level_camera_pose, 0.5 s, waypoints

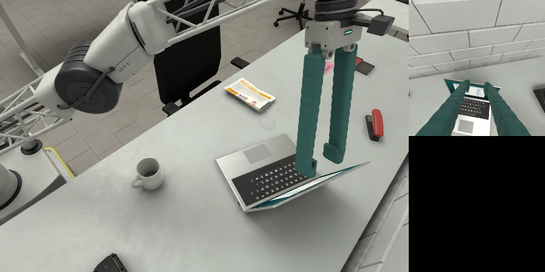R 293 471 299, 21 91 -35, -89 3 -45, 60. Camera 1535, 3 79 61, 100 -4 0
R573618325521591465411503455060

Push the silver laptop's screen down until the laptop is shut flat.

R574619315519588457409499459060
